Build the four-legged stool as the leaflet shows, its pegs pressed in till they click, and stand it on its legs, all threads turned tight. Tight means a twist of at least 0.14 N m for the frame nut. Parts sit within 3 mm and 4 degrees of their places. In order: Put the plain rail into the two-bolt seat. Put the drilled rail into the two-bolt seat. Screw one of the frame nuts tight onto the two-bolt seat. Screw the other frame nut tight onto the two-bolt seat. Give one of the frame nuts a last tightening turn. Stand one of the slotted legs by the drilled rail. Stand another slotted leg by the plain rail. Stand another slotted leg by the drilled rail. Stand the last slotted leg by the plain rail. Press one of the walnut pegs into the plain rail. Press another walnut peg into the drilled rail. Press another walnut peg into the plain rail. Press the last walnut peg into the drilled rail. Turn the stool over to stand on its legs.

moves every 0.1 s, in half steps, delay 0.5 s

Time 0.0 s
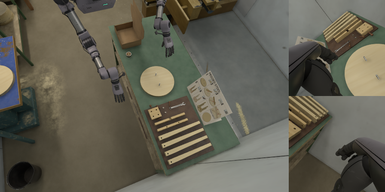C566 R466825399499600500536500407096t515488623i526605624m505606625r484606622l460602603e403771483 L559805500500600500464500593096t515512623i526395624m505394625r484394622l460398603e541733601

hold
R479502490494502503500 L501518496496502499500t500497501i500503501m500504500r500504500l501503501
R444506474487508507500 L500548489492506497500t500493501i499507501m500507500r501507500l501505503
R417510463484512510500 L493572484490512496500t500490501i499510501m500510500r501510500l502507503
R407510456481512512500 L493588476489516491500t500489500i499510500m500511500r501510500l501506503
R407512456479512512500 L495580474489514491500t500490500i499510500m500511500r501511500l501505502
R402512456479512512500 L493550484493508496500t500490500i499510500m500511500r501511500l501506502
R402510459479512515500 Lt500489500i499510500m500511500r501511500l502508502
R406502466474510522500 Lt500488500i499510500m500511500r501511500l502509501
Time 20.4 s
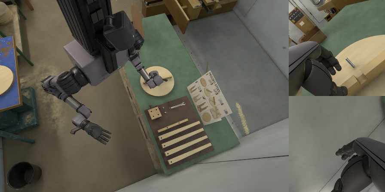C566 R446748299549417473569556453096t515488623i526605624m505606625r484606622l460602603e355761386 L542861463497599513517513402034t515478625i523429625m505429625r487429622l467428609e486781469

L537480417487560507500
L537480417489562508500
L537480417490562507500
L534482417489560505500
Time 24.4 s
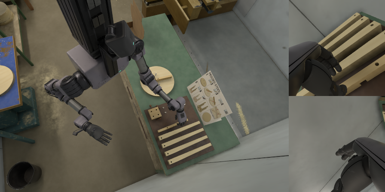C566 R446759299549417473568556453096t515488623i526605624m505606625r484606622l460602603e355772386 L590859352499600500467499594029t515475625i522431625m505431625r487431622l467430609e520793421

L497524500
L499546499
L499552499
L501544499
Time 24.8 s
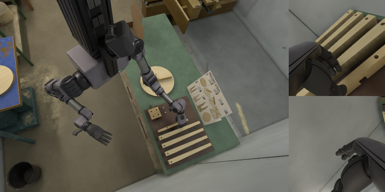C566 R446759299549417473569556453096t515488623i526605624m505606625r484606622l460602603e354772386 L591866351500600500472500596029t515475625i522431625m505431625r487431622l467430609e523791418

L500528500
hold
hold
hold
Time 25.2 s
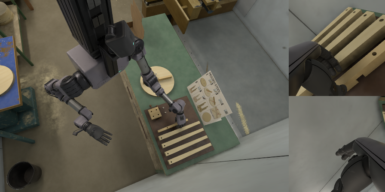C566 R446759299549417473569556453096t515488623i526605624m505606625r484606622l460602603e355772386 L591871351500600500472500596029t515475625i522431625m505431625r487431622l467430609e525790415

Lt500496500i500502500m500503500r500504500l501503500
Lt500495500i500504500m500504500r500505500l501505500
Lt500495500m500505500r500505500
Lt500495500i500504500m500505500r500505500l501504500
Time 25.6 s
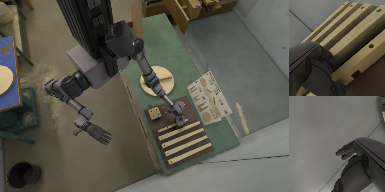C566 R446759299549417473569556453096t515488623i526605624m505606625r484606622l460602603e355772386 L591877351500600500472500596028t515475625i522431625m505432625r487431622l467430609e527788412

Lt500496500i500504500m500505500r500505500l501504500
Lt499500500i500502500m500502500r500505500l501504500
Lt501487495i500506498m500503498l501504500
Lt503472489i499512496m500506497
Lt505463482i499517493m500509496r500505498
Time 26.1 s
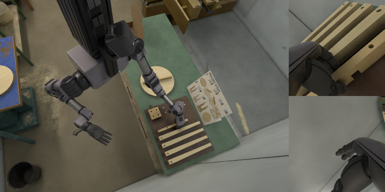C566 R446759299549417473569556453096t515488623i526605624m505606625r484606622l460602603e355772386 L591877351500600500472500596020t515470625i522435625m505436625r488435622l468434609e527788412

Lt504465483i499518493r501507497
Li498519493m500511496l500501500
hold
hold
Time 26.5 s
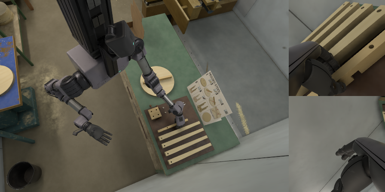C566 R446759299549417473569556453096t515488623i526605624m505606625r484606622l460602603e355772386 L591877351500600500472500596018t515470625i522436625m505438626r488440622l469438609e527788412

L500462500m500511495
L499428504500502500500
L492424530500512500500
L484440558501526501500
L473464584501538501500
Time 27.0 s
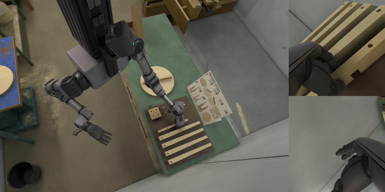C566 R446759299549417473569556453096t515488623i526605624m505606625r484606622l460602603e355772386 L591877351500600500472500596014t515466624i522437625m505438625r488440622l469441609e527788412

L467482599500546503500
L464488607500550503500
L464488607499550501500
L463488608500550503500
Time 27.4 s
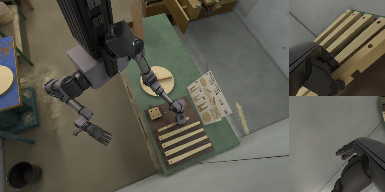C566 R446759299549417473569556453096t515488623i526605624m505606625r484606622l460602603e354772386 L590865354501600500476500597014t515466624i522436625m505438625r488440622l469441609e523792420

L464488607501550501500
L464486610500552503500
L463486611500552503500
L464486610500550503500
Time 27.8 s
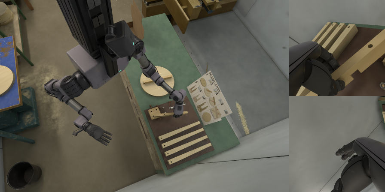C566 R446759299549417473569556453096t515488623i526605624m505606625r484606622l460602603e354772386 L583860374501600501508499600014t515466624i522436625m505438625r488440622l469441609e523793442

L463486608500550503500
L463486608500550503500
L463486611500550506500
L466486608500548506500
